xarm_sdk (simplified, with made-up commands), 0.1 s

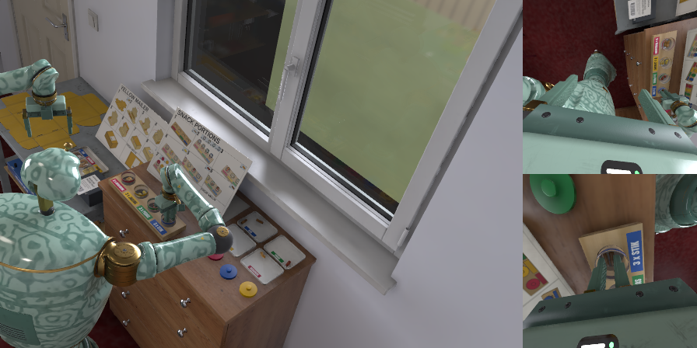R 459 -203 999, 0 0 -100, -89 46 1, 15. L 339 175 1331, 0 0 -100, 61 -79 0, 110. Base. Camera -742 -743 2404, 74 15 -65, 32 -93 16
right.set_servo_cartesian([459.2, -202.8, 998.9, 179.6, 0.1, -117.4])
right.set_gripper_position(112)
left.set_servo_cartesian([339.2, 175.2, 1331.2, 179.9, 0.1, 37.6])
left.set_gripper_position(850)
base.move(0.0, 0.0, 0.0)

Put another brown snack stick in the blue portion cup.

right.set_servo_cartesian([458.6, -201.9, 1004.4, 179.7, 0.1, -117.5])
